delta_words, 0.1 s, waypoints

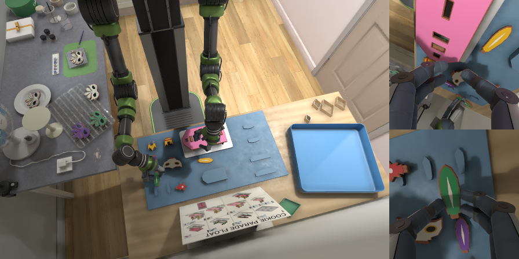R -207 1103 221, 14 96 -25, -99 10 -14, 22, tips 0 -23 146, 12 17 147, -12 16 146. L 11 1018 367, -41 91 6, 45 26 -85, 20, tips 0 19 145, 12 -17 146, -12 -18 146. Base. Camera 1172, -1 92 39, 100 1 0

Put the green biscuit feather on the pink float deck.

R right 15 up 10 away 10 tipnear 5 ccw 5 tipright 4 close 15t500505499i500495498m500498500 L left 10 up 10 near 15 tipaway 4 ccw 5 tipleft 3 open 1t500500500i500500500m500500500 B500500500
